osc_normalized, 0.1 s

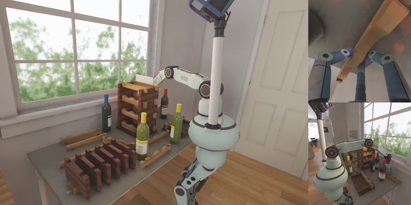R 561 -352 47, -5 -21 -98, 97 -26 1, 13, tips 0 -22 145, 7 8 141, -6 8 141. Base. Camera -147 1167 663, 40 -87 -30, -90 -44 7

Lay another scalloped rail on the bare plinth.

[-0.003, 0.008, 0.162, 0.004, -0.030, -0.058, 1.00, 0.000, 0.000, 0.000, 0.000, 0.000, 0.000, 0.000, 0.000, 0.000, 0.000, 0.000, 0.000]
